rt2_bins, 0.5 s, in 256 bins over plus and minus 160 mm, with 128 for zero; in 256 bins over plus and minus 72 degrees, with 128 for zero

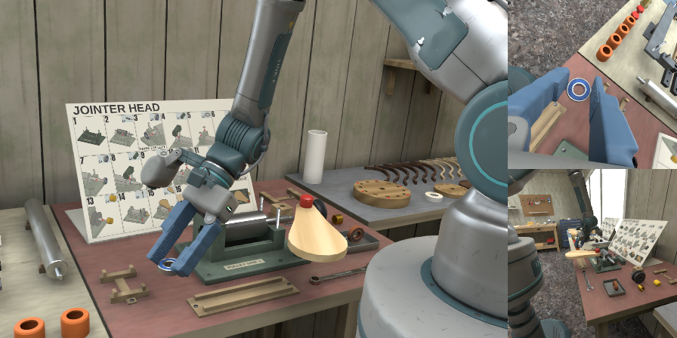R 460 233 891, -16 67 -72, 93 34 12, 38. Base. Camera -233 518 1283, 80 -52 -30, -53 -85 8

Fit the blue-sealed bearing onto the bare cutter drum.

0 144 59 150 124 83 174 175 128 128 128
